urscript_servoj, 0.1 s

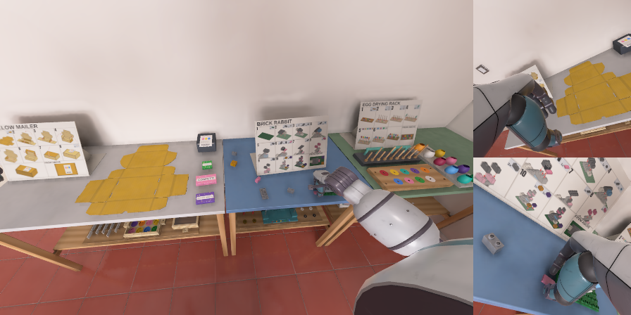R joints -4 49 11 116 17 -70 41, 493 -572 22, -8 -17 -98, 90 -44 1, 10, tips 21 37 153, 23 81 155, 9 54 93. L joints 119 90 -92 121 75 -66 34, 589 478 393, 1 0 -100, -100 0 -1, 36, tips 21 -30 154, 30 -86 154, 5 -87 154. Torso joints 513. Base. Camera 170 -26 709, 69 -23 -69, -32 -95 0
servoj([-0.0738, 0.8546, 0.1879, 2.0330, 0.3034, -1.2271, 0.7077]) # right
rq_move(233) # right
set_thumb([0.021, 0.037, 0.153]) # right
set_index([0.023, 0.081, 0.155]) # right
set_middle([0.009, 0.054, 0.093]) # right
servoj([2.0804, 1.5781, -1.5971, 2.1043, 1.3096, -1.1520, 0.5862]) # left
rq_move(179) # left
set_thumb([0.021, -0.030, 0.154]) # left
set_index([0.030, -0.086, 0.154]) # left
set_middle([0.005, -0.087, 0.154]) # left
set_torso([0.513])
set_base([0.000, 0.000, 0.0000])

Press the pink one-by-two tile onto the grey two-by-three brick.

servoj([-0.0741, 0.8548, 0.1879, 2.0320, 0.3070, -1.2280, 0.7067]) # right
rq_move(249) # right
set_thumb([0.021, 0.042, 0.154]) # right
set_index([0.024, 0.074, 0.155]) # right
set_middle([0.008, 0.054, 0.093]) # right
servoj([2.0816, 1.5784, -1.5959, 2.1049, 1.3101, -1.1532, 0.5862]) # left
set_index([0.030, -0.087, 0.154]) # left
